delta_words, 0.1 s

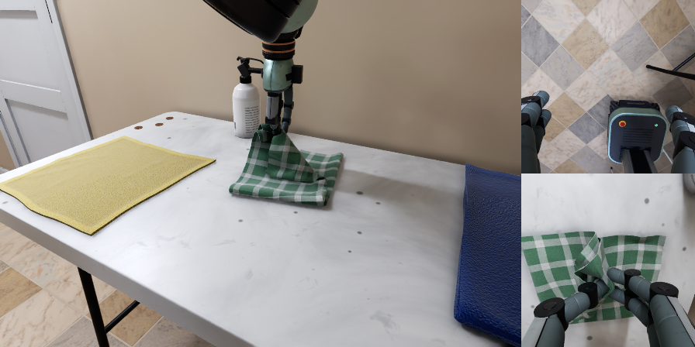R 32 240 654, 1 99 11, 35 -10 93, 0, tips 0 -7 144, 12 7 146, -12 7 146. L -824 287 530, 0 100 0, 97 0 25, 126, tips 0 75 145, 12 -74 147, -12 -74 147. Camera 1078, -1 47 88, 100 2 0

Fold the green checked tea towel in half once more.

R right 10 down 29 away 27 tipaway 4 tipright 2 open 1t500508496i500493497m500493497 L right 0
